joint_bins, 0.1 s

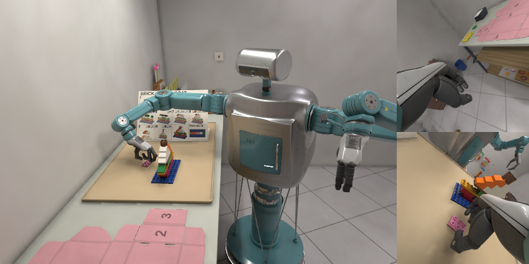R joints 115 76 -113 77 131 -90 -106, 429 -458 24, -1 0 -100, -22 98 0, 28, tips 16 18 106, 16 77 107, 6 44 75. L joints 111 84 -66 132 82 -93 54, 428 350 200, 0 0 -100, -99 -13 0, 16, tips 15 -31 124, 21 -62 125, 4 -63 126. Torso joints 216. Base. Camera 1105 380 617, -73 -55 -40, -59 81 -5

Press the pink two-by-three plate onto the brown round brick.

125 127 128 127 129 131 126 62 128 130 128 128 126 128 128 128 128 128 127 128 128 128 128 128 43 128 128 128 128 128 128 128 128 128 128 128 128 128
